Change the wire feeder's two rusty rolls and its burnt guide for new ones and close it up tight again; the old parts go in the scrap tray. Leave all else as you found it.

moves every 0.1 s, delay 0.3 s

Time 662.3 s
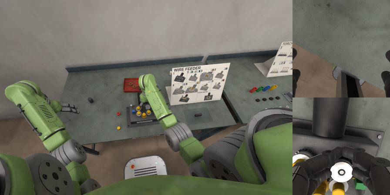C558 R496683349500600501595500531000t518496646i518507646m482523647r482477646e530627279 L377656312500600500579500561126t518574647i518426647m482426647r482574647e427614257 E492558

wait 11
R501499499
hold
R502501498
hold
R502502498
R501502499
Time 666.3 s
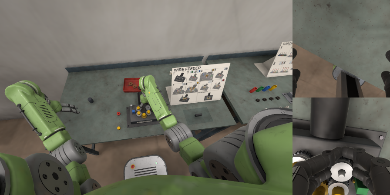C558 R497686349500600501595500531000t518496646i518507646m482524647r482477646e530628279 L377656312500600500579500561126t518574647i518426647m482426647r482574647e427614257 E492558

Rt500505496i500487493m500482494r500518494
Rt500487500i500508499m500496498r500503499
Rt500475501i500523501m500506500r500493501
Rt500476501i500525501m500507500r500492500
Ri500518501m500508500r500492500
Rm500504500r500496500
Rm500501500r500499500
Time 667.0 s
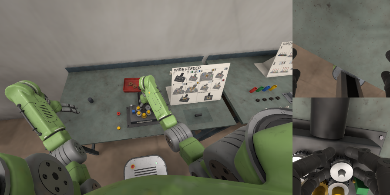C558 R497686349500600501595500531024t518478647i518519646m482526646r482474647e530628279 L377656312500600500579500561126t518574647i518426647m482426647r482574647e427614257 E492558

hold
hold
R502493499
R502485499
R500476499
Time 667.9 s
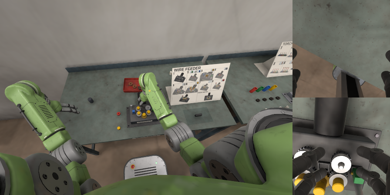C558 R497678349499600501595500531046t518469646i518531646m482531647r482468647e530626279 L377656312500600500579500561126t518574647i518426647m482426647r482574647e427614257 E492558

R474496485500498500500
R473499481499498500500
R473499480499498500500
R474499480500498501500
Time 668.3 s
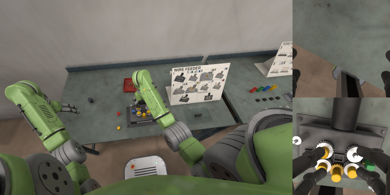C558 R488672345500600501595500532046t518469646i518531646m482531647r482468647e528623279 L377656312500600500579500561126t518574647i518426647m482426647r482574647e427614257 E492558

R475500480500498501500
R475501480500498501500
R475500481500498501500
R475499481500498501500
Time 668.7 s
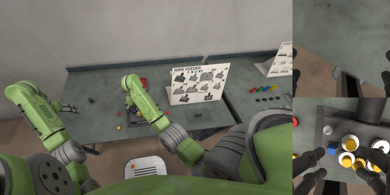C558 R476672336500600501594500534046t518469646i518531646m482531647r482468647e524623277 L377656312500600500579500561126t518574647i518426647m482426647r482574647e428614257 E492558

R475499481500498500500
R474499481500498500500
R474500481500498501500
R476508484
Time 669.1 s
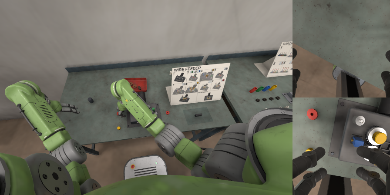C558 R465672328499600501593500537046t518469646i518531646m482531647r482468647e520623275 L377656312500600500579500561126t518574647i518426647m482426647r482574647e428614257 E492558

R477516486
R478520486
R479520485
R485523488
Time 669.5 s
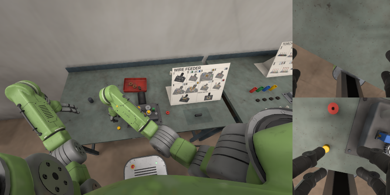C558 R454674321500600501592500539046t518469646i518531646m482531647r482468647e515623274 L377656312500600500579500561126t518574647i518426647m482426647r482574647e428614257 E492558

R492526492
R498528497
R501529500500500501500
R502524501
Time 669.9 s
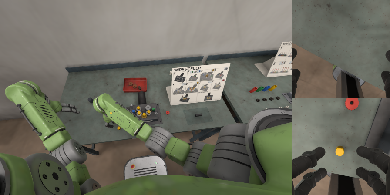C558 R446684316500600501592500539046t518469646i518531646m482531647r482468647e511626273 L377656312500600500579500561126t518574647i518426647m482426647r482574647e428614257 E492558

R502518501
R502509500
R502503499
hold
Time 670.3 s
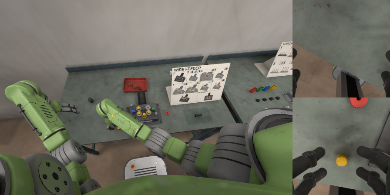C558 R445695316499600500592500539046t518469646i518531646m482531647r482468647e510629274 L377656312500600500579500561126t518574647i518426647m482426647r482574647e428614257 E492558

hold
hold
hold
hold
hold
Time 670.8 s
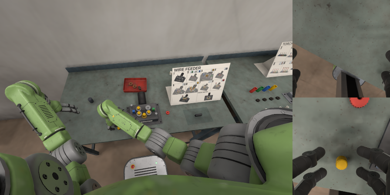C558 R445697316499600501592501539046t518469646i518531646m482531647r482468647e510629273 L377656312500600500579500561126t518574647i518426647m482426647r482574647e428614257 E492558

R502499500
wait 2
R501500499
hold
R500502500
R500505501
R500508501
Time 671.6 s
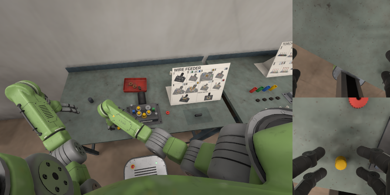C558 R445697316499600501592501539046t518469646i518531646m482531647r482468647e510630273 L377656312500600500579500561126t518574647i518426647m482426647r482574647e428614257 E492558

R500509500
R500507500
R501506499
R502504499
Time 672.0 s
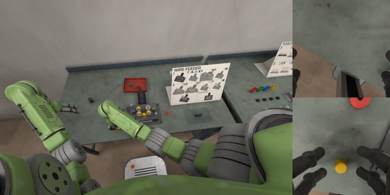C558 R445700316499600501592500539046t518469646i518531646m482531647r482468647e510630274 L377656312500600500579500561126t518574647i518426647m482426647r482574647e428614257 E492558

R502502499
R501501499
R501500499
hold
